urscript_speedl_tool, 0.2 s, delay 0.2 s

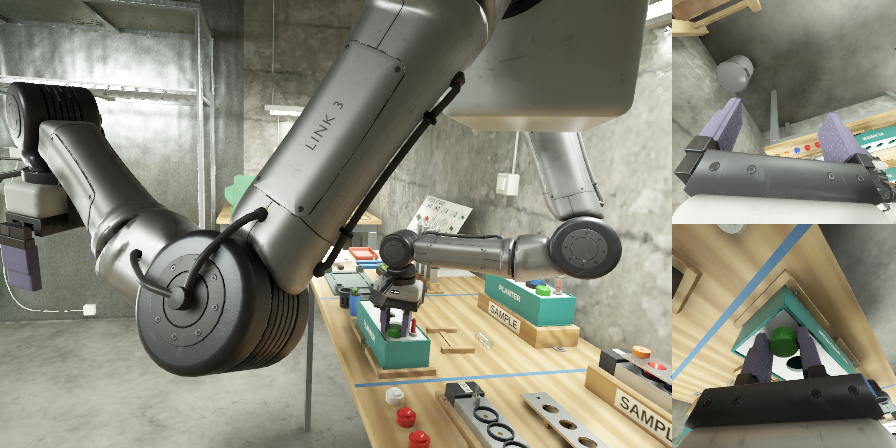R 142 371 842, 0 100 0, -93 0 36, 33. L -324 151 495, -5 99 9, 32 -7 95, 94. Base. Camera 1345, 1 18 98, 100 -4 0

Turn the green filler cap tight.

speedl(in_tool([0.000, -0.002, -0.003, -0.03, -0.02, -0.97]), a=5) # right
rq_move(125) # right
speedl(in_tool([0.000, 0.000, 0.000, 0.00, 0.00, 0.00]), a=5) # left
rq_move(0) # left
set_base([0.000, 0.000, 0.00])
